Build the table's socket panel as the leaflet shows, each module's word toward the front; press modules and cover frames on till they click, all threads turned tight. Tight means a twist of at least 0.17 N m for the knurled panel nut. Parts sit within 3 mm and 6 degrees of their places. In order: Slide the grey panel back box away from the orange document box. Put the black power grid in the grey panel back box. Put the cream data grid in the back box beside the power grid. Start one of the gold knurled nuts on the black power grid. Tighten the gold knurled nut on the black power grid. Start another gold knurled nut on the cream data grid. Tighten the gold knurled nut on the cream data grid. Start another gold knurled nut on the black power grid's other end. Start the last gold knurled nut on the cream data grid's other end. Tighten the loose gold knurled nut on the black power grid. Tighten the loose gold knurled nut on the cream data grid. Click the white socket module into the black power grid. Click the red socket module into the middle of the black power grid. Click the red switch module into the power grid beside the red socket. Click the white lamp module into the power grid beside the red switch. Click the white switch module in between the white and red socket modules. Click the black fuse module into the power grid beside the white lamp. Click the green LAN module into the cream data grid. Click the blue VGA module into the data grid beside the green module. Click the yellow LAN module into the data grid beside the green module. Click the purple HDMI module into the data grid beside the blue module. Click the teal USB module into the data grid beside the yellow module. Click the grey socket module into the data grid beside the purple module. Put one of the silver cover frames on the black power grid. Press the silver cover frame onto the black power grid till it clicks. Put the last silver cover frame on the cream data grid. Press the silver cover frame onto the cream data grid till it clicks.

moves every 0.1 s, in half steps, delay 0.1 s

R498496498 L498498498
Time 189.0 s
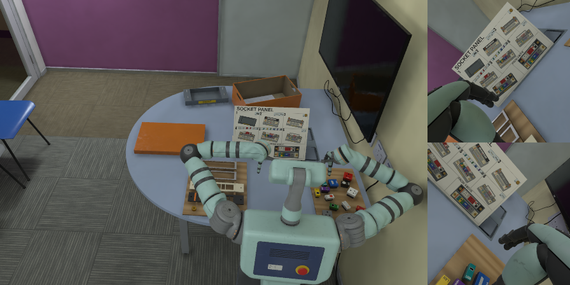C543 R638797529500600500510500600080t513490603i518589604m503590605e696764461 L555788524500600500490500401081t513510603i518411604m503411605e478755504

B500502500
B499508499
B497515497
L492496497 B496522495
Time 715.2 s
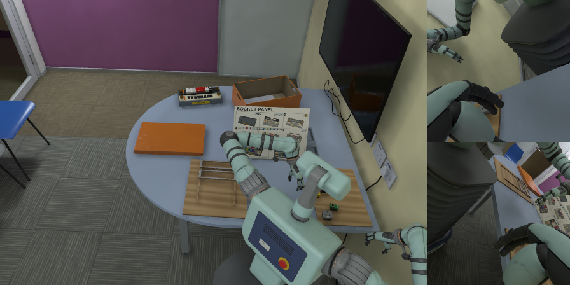C543 R674824439500600500423500564055t513505604i520574605m505573605e682813363 L603824523500600500450500586054t513494604i520427605m505428605e521778552

B502499501
B503499501
B504499502
B504498502
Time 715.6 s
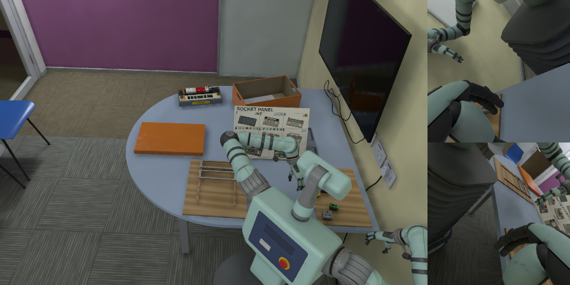C543 R674824439500600500423500564055t513505604i520574605m505573605e683813363 L603824524500600500450500586054t513494604i520427605m505428605e522778553

B504498502
B504498502
B504498502
B504498502
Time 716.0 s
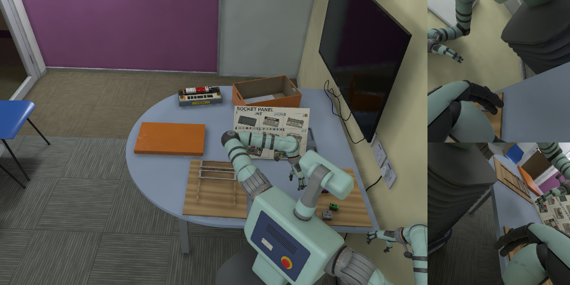C543 R676824441500600500423500564055t513505604i520574605m505573605e685813365 L604824524500600500449500586054t513494604i520427605m505428605e523778553

B504498502
B503498501
hold
hold
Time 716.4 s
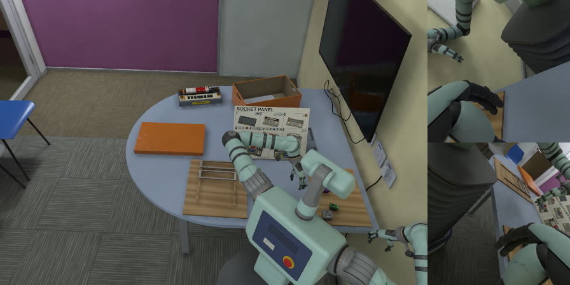C543 R677824441500600500422500563055t513505604i520574605m505573605e687813366 L605824525500600500449500586054t513494604i520427605m505428605e524778553

hold
hold
R500498498 B496503498
B491507496
B493505496
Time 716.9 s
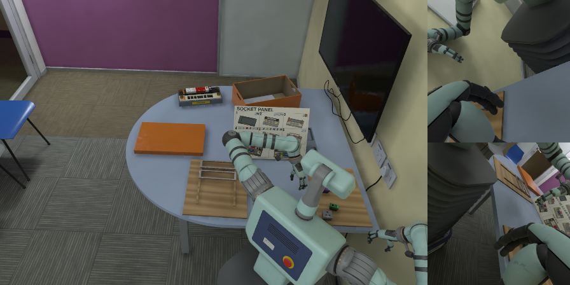C543 R677824441500600500423500563055t513505604i520574605m505573605e686813365 L605824525500600500449500586054t513494604i520427605m505428605e523778553

hold
hold
hold
hold
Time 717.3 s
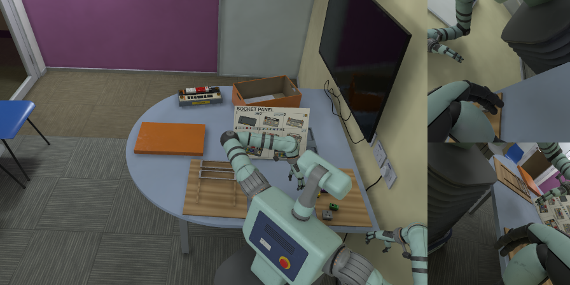C543 R675824440500600500423500564055t513505604i520574605m505573605e684813364 L604824524500600500449500586054t513494604i520427605m505428605e522779553

hold
hold
hold
hold
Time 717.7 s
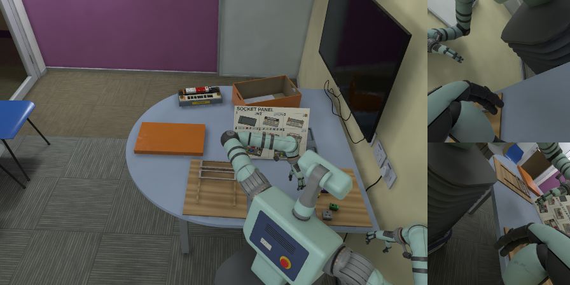C543 R675824440500600500423500564055t513505604i520574605m505573605e684813364 L603824524500600500449500586054t513494604i520427605m505428605e522778553

hold
hold
hold
hold
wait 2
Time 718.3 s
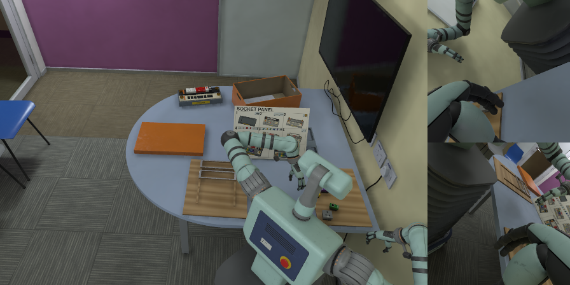C543 R675824440500600500423500564055t513505604i520574605m505573605e684813364 L604824524500600500449500586054t513494604i520427605m505428605e522778553

B497501499
B487504497
B475508494
B470511492
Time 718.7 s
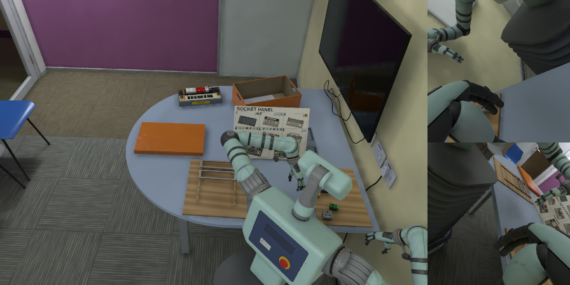C543 R673825438499600500423500564055t513505604i520574605m505573605e681813363 L602824523499600500450500587054t513494604i520427605m505428605e520778552

B475509494
B487504497
hold
hold
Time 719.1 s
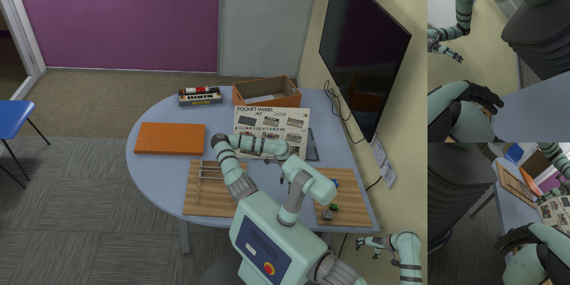C543 R661823433501600500424501565055t513505604i520574605m505573605e670813357 L592823518501600500451500587054t513494604i520427605m505428605e513779549

hold
hold
hold
hold
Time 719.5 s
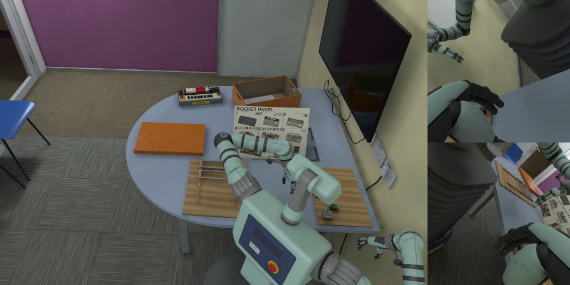C543 R663824433500600500424500566055t513505604i520574605m505573605e671813357 L594824519500600500451500587054t513494604i520427605m505428605e513778549

hold
hold
hold
R494500519500498500500
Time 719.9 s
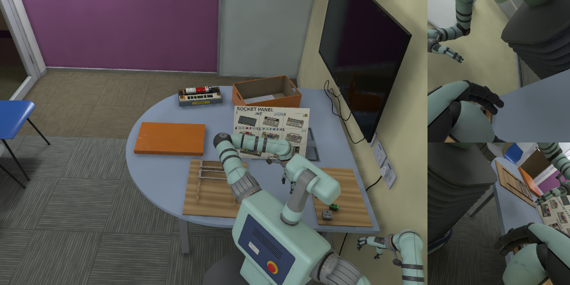C543 R663824433500600500424500565055t513505604i520574605m505573605e670813357 L594824519500600500451500587054t513494604i520427605m505428605e513779549

R491502545500494500500
R491506571500490500500
R489510591502488500500e516518602
R487510603502486498500e508518613
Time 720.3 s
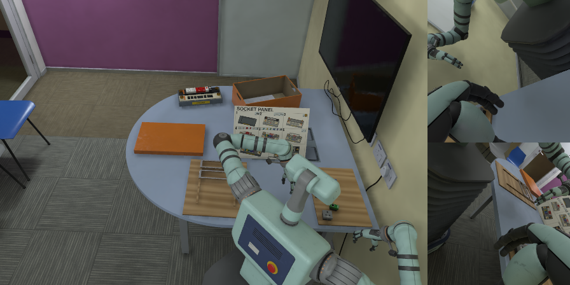C543 R662826445500600499421500561055t513505604i520574605m505573605e673814367 L594824519500600500451500587054t513494604i520427605m505428605e513778549

R485510605502486498500e502510617
R485508605502486500500e492506614
R485510607502486500500e486502615
R485510607502486498500e478496612
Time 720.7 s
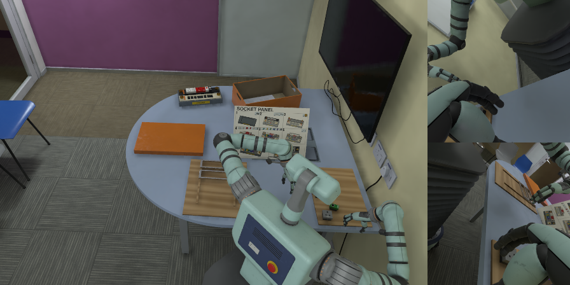C543 R659828469499600499415500552055t513505604i520574605m505573605e674816391 L594824519500600500451500587054t513494604i520427605m505428605e513778549

R487510605502486498500e471492610
R487510605504488498500
R485512605504488498500
R486514595502488498500
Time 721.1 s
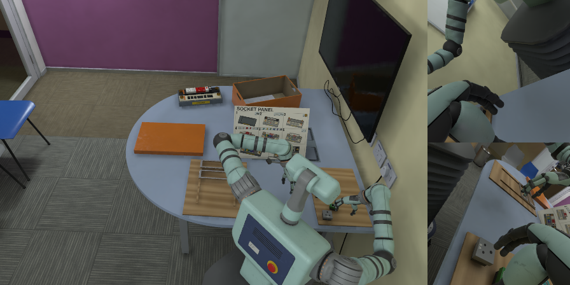C543 R656832496499600499409499541055t513505604i520574605m505573605e667812421 L594824519500600500451500587054t513494604i520427605m505428605e513778549

R490518581502490498500
R492526555504492498500
R495528530
R497516510
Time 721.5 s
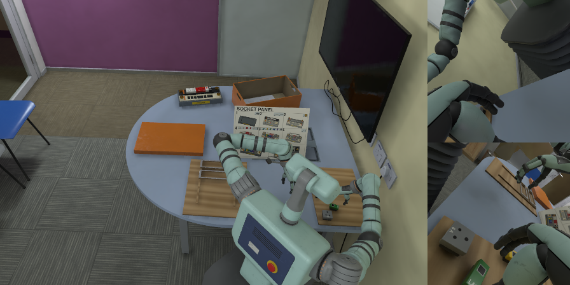C543 R654837508499600499407499536055t513505604i520574605m505573605e660807434 L594824519500600500451500587054t513494604i520427605m505428605e513778549

R498504500502500498500
hold
hold
hold
hold
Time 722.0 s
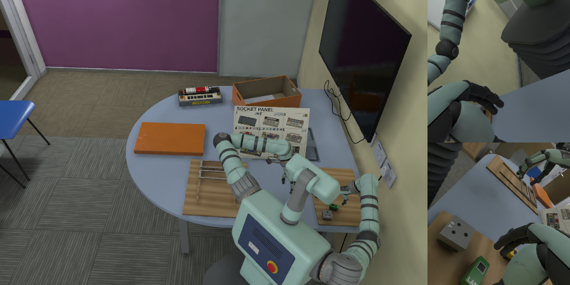C543 R654839509500600500407499536055t513505604i520574605m505573605e659808435 L594824519500600500451500587054t513494604i520427605m505428605e513778549

R500496496
R502494496
hold
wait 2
R497510494
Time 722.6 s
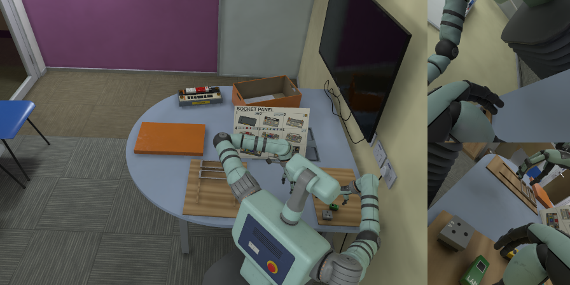C543 R655839509499600500407499536055t513505604i520574605m505573605e659808435 L594824519500600500451500587054t513494604i520427605m505428605e513778549

R497522494
R496524496
R498522496t500504500i500497500m500497500
R498520496t500506500i500495500m500495500
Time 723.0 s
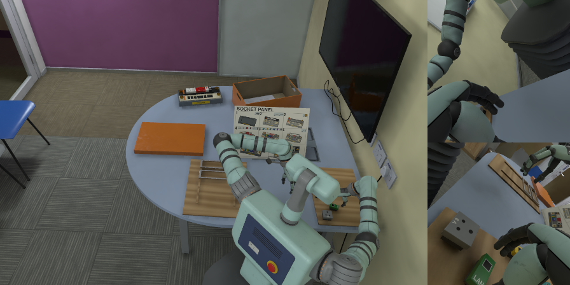C543 R654843509499600500407499536055t513505604i520574605m505573605e658810434 L594824519500600500451500587054t513494604i520427605m505428605e513778549

R498516496t500506500i500495500
R498508496t500505500i500495500m500495500
Rt500504500i500495500m500495500
Rt500504500i500495500m500495500
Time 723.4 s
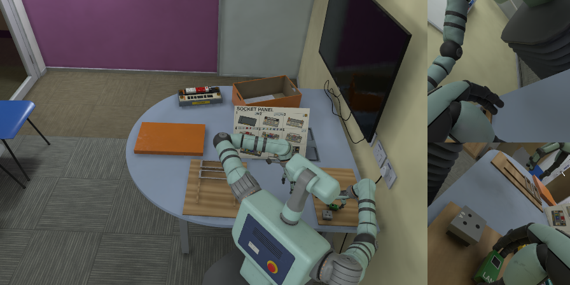C543 R654847509499600500407499536043t513512604i520568605m505567605e657811434 L594824519500600500451500587054t513494604i520427605m505428605e513778549

Rt500499500i500495500m501500500
Rt501513498i500495499m500495498
Rt502528494i499489498m500488497
R500494498t504538487i498483496m499483494 L502498498500498500500
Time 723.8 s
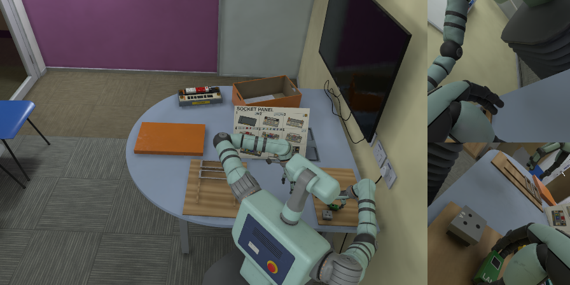C543 R654847509499600500407499536041t513512604i520565605m506565605e657811434 L594824519500600500451500587054t513494604i520427605m505428605e513778549

R500476498 L518500504500492500500
R498456496t504537486i498480495m499481494 L537502512500484500500t500499500
R499434494t503536487 L558504522500472500500i500501500
R501422490500502500500 L577508530500462500500i500502500m501501500
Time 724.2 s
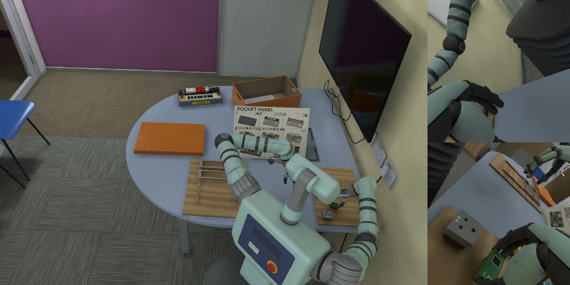C543 R654843509500600500407500536037t513515604i519565605m505565605e658810434 L598824521500600499446500584053t513494604i520427605m505428605e516780550

R503432472500504500500 L591510536502456500500t500494500m500503500
R507452448500506500500 L597510538502454498500t500499500m500501500
R510472423500510502500e535526435 L601510537502452498500
R512486405500512502500e535534419 L601510537502452498500t500501500i500501500m500500501
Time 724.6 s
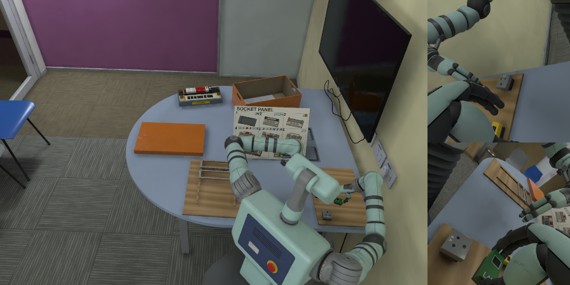C543 R655829503501600501408500538037t513515604i519565605m505565605e664807429 L617827529499600499423500563048t513490604i520429605m505430605e529786552

R513492397498512502500e534530409 L601510539502452498500
R511492397498512502500 L598510540502452498500i501500500
R511492397498512502500 L598510540504452498500i500501500m500501500
R513492397498512502500 L597512538504452498500t500499500i500500499
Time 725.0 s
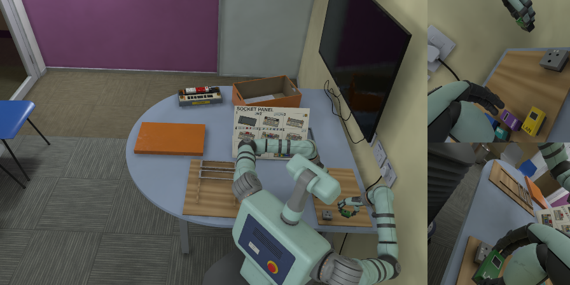C543 R658826479501600501412500548037t513515604i519565605m505565605e673815403 L642831539499600498404499528049t513492604i520430606m505430606e550790550

R513492397498514502500e512508403 L589514533502456496500i500501500
R513492397498514502500 L574518528502464496500
R511492399498512502500 L550526519504474498500
R511492399498512502500 L527528511504484498500
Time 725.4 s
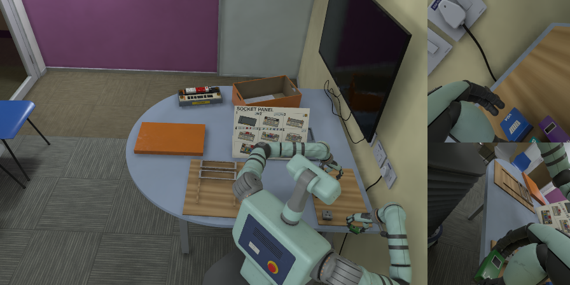C543 R660825460501600501417500556037t513515604i519565605m505565605e675816386 L658834546499600498400499501048t513491604i520430605m505430606e562792547

R512492403498512502500e486494402 L510518505
R509492410498512502500e481494414
R507494430498508500500
R505496452498506500500
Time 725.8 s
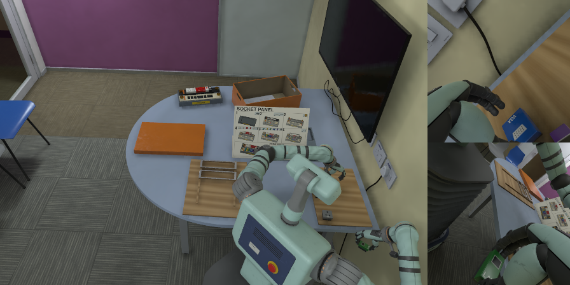C543 R663824439500600501423500564037t513515604i519565605m505565605e672814363 L662839547499600500400499494048t513491604i520431605m505430606e566794545

R503496474
hold
hold
hold
